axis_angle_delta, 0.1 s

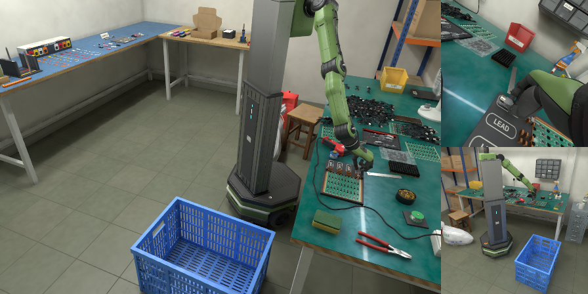R 17 -655 791, 11 4 -99, 72 -69 5, 7, tips 15 36 124, 24 59 125, 6 57 124, -10 43 56. Base. Camera -1068 -1362 1594, 38 75 -54, 90 -44 4

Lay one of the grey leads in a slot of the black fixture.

position: 0.0 0.0 -0.2; rotation: 0.97 0.23 0.03 0.1; gripper: 0.8; thumb: 0.0 -0.1 0.0; index: 0.0 0.2 0.0; middle: 0.0 0.1 0.0; ring: 0.0 0.0 0.0
base: 0.0 0.0 0.0
